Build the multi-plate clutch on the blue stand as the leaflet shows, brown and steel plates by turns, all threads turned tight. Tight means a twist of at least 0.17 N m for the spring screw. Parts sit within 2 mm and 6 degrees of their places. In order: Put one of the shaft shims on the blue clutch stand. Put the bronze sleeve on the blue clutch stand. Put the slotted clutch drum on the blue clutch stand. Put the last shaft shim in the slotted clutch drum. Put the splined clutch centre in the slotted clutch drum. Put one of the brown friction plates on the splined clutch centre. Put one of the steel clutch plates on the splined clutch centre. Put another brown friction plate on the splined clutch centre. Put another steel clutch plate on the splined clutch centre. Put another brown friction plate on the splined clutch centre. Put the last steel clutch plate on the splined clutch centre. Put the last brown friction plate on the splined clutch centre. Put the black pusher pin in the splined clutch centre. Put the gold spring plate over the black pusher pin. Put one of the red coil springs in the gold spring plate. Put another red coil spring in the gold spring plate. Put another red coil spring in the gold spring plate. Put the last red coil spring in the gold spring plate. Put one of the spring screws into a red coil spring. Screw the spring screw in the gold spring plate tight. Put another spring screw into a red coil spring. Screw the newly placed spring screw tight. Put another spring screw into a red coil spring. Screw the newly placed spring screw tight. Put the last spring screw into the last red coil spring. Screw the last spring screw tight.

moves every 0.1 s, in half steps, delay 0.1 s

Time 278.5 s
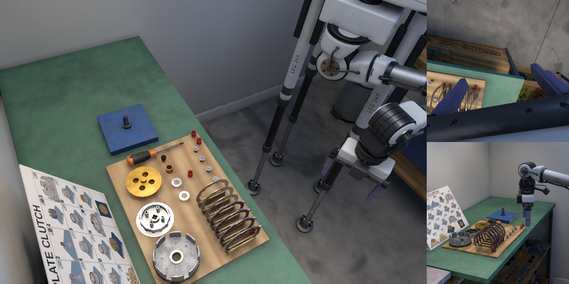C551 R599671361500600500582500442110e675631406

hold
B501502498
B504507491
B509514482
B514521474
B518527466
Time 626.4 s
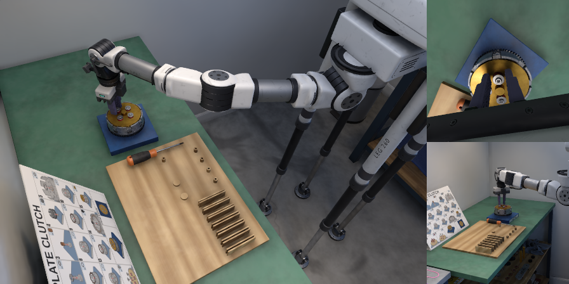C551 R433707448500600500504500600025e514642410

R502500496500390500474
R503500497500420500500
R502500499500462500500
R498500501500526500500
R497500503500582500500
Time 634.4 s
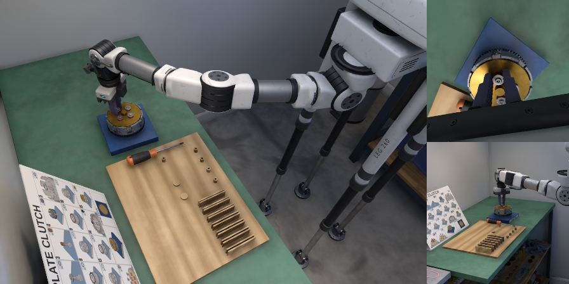C551 R433707448500600500544500590018e514642409

R503500503500612500510
R503500503500580500507
R501500502500538500500
R498500501500472500500
R497500500500418500500
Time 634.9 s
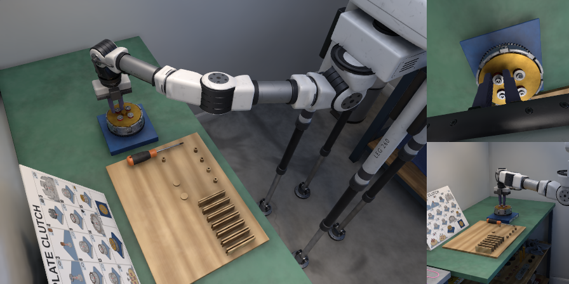C551 R433707449500600500590500543025e514643409

R497500497500388500500
R498500494500384500500
R499500496501384502500
R499500496501384502500
R501500494500382500500
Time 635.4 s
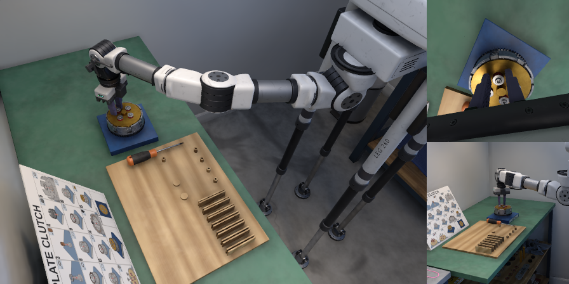C551 R433707448500600500515500599025e514642409

R501500494500388500474
R502500499500420500500
R500500500502464499500
R501500502500528500500
R500500503500582500500
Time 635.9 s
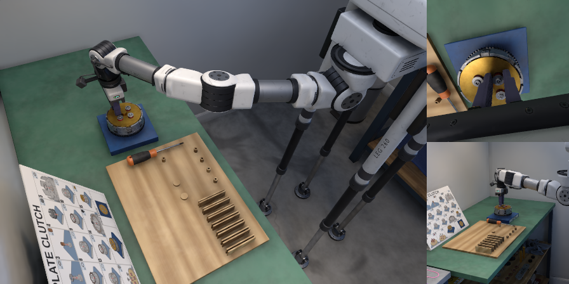C551 R433707448500600500451500587018e515641409

R499500506500610500500
R501500504500616500500
R501500504500618500500
R501500504500618500500
R504500505500616500500
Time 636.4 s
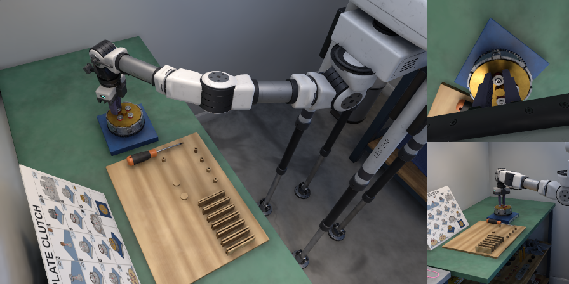C551 R433707448500600500535500594018e514643409

R503500503500610500510
R503500503500580500507
R501500502500538500500
R500500500500472500500
R497500497500418500500
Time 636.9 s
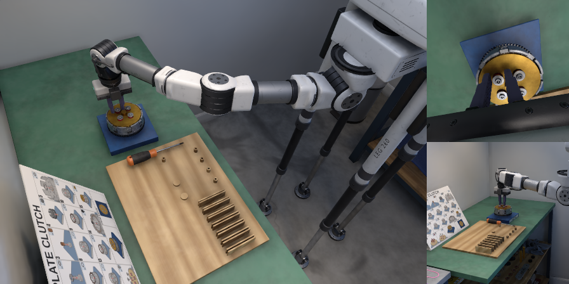C551 R433707449500600500590500544025e514643409

R497500497500390500500
R497500497500384500500
R497500497500382500500
R499498496500382500500
R501498494500384500500
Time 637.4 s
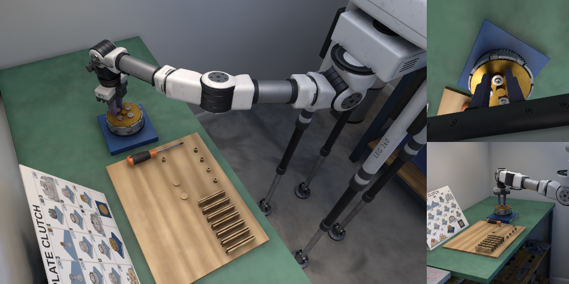C551 R433708448500600500514500599025e514642409

R501500494500390500474
R502502496500420500500
R502502499500454500500
R500500500500482500500
hold
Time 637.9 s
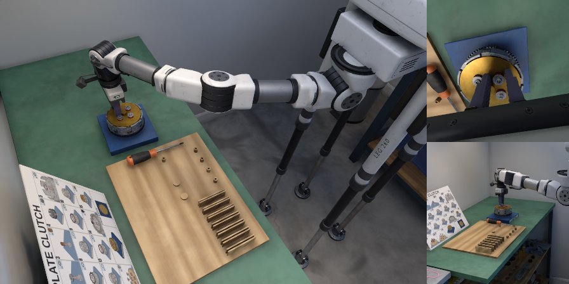C551 R433707447500600500447500585023e515642409

hold
hold
hold
hold
R501500502500546500500
R500500503500592500500
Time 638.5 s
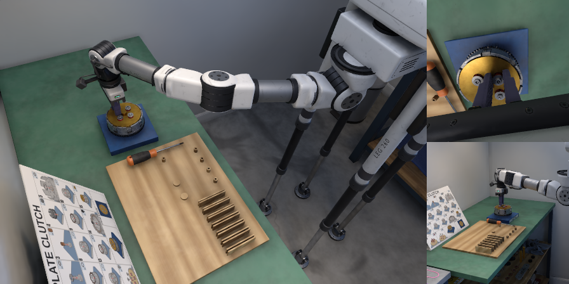C551 R433707448500600500448500586018e515642409

R499500506500614500500
R501500504500616500500
R501500504500616500500
R501500504500616500500
R504498505500616500500
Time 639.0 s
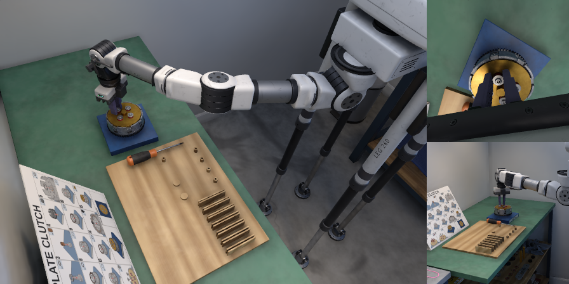C551 R433708449500600500553500585018e514643409

R503498503500612500510
R503498503500582500507
R501498502500538500500
R500498500500472500500
R499498498500418500500
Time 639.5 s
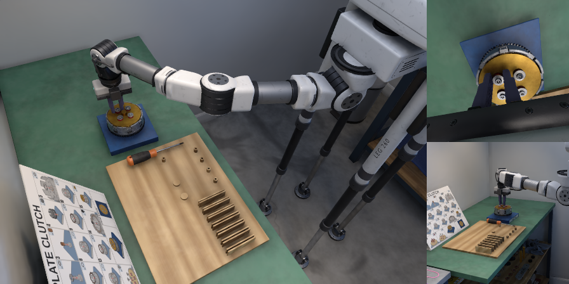C551 R433707449500600500590500544025e514644409

R497500497502390499500
R496502495502384499500
R498502494500382500500
R499500496500382500500
R500500497500384500500
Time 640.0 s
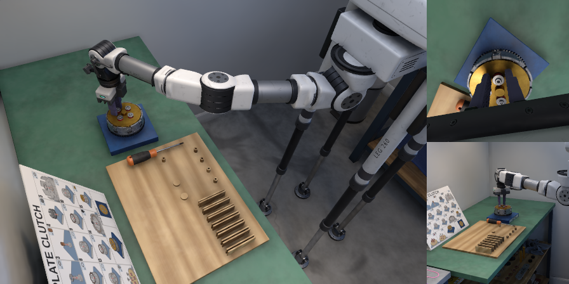C551 R433708448500600500504500600025e514643409

R502500496500390500474
R502500496500420500500
R500500497500462500500
R498500501500528500500
R498500504500582500500
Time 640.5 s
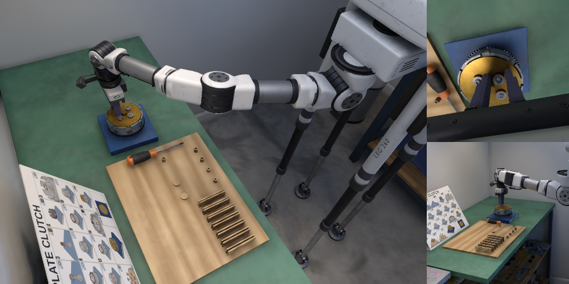C551 R433707447500600500451500587020e515642408

R501500504500610500500
R501500504500616500500
R501500504500616500500
R501500504500616500500
R504500505500618500500
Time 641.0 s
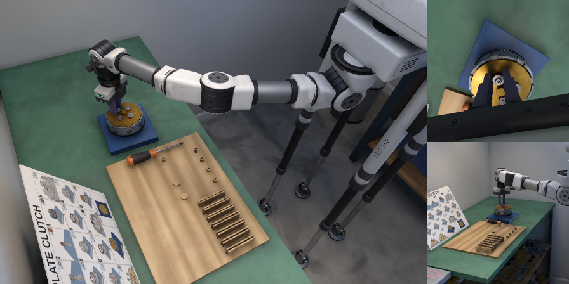C551 R433707449501600500553500585018e514643409

R504500505500612500510
R503500503500580500507
R501500502500538500500
R500500500500472500500
R499500498500418500500
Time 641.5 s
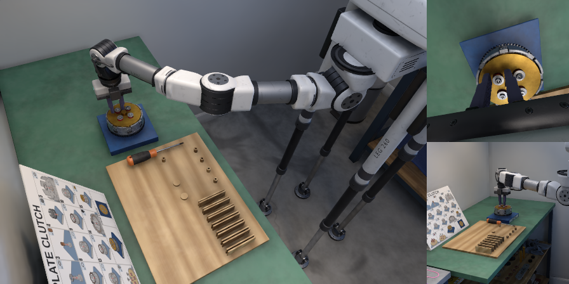C551 R433707449500600500587500549025e514644409

R496500495500388500500
R496500495500384500500
R499500496500384500500
R499500496500384500500
R501500494500382500500e503488495
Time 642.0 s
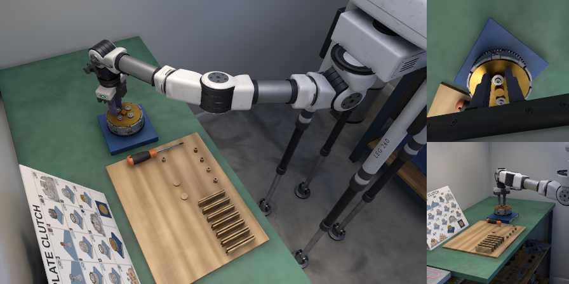C551 R433708448501600500504500600025e514643409

R500500497500388500474
R500498497500420500500
R502500499500464500500
R500500500500528500500
R500500503500582500500
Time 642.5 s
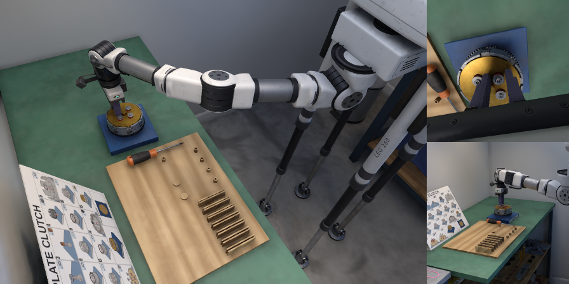C551 R433707448500600500457500590019e514641409

R498500504500610500500
R499500506500616500500
R501500504500616500500
R501500504500618500500
R501500504500618500500
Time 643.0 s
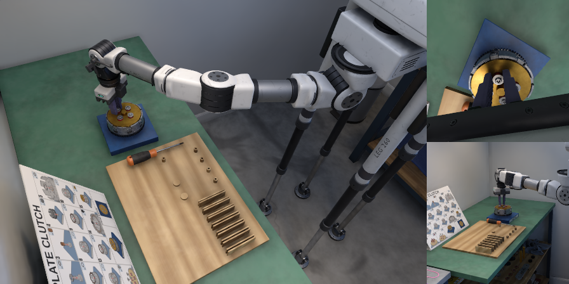C551 R433707449501600500554500584018e514643410

R503500503501610502510
R503500503501580502507
R501500502500538500500
R498500501500472500500
R497500500500418500500
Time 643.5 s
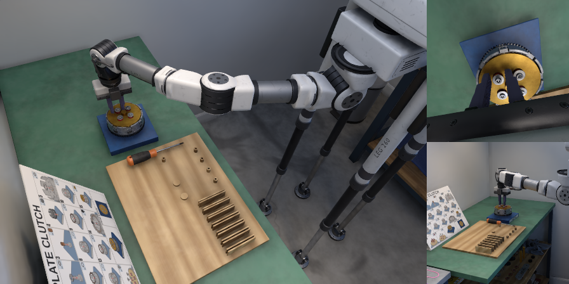C551 R433707449500600500587500550025e514643409

R497500497500390500500
R498500494500384500500
R498500494500382500500
R499500496500382500500
R500500497500384500500
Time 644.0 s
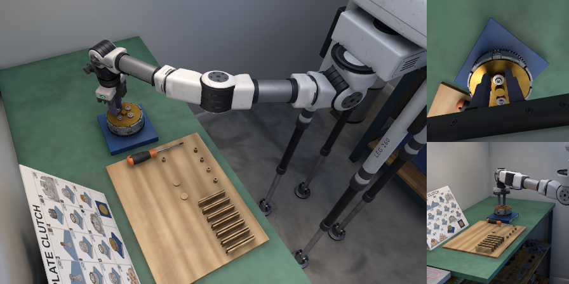C551 R433708448500600500504500600025e514642409

R502500496500390500474
R502500496500420500500
R500500497500454500500
R500500500500482500500
hold
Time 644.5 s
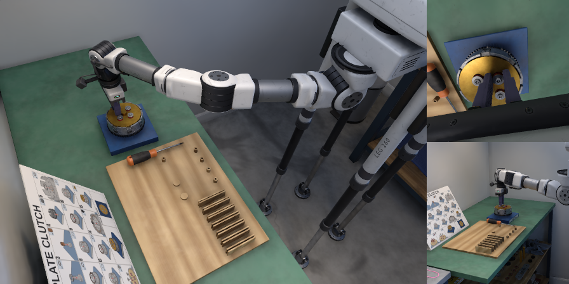C551 R433707448500600500446500584018e514642409

R500500500500500500500
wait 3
R498500501500546500500
R500500503500592500500
R498500504500614500500
R499500506500616500500
